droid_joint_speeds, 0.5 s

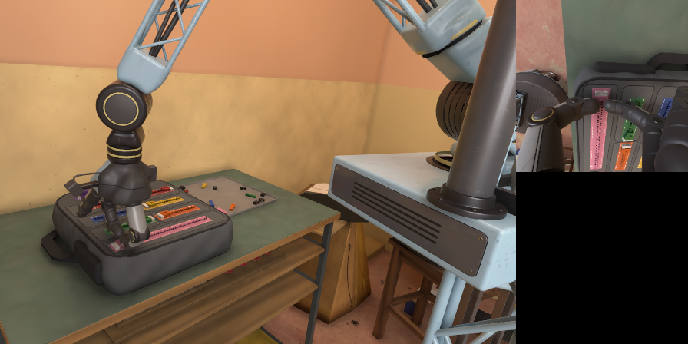R joints -64 43 1 109 -10 25 53, 357 579 817, 9 4 -99, 93 36 10, 7, tips 0 -16 157, 30 123 159, 0 14 160, -30 121 160. Torso joints 501. Base. Camera -307 629 1184, 85 -44 -30, -43 -90 9

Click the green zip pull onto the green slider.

[0.04, -0.08, 0.01, 0.04, 0.02, 0.03, -0.01, 0.91, 0.000, -0.005, 0.000, 0.000, 0.004, -0.004, 0.000, 0.007, -0.001, 0.000, 0.002, -0.001, 0.000, 0.000, 0.000, 0.000]
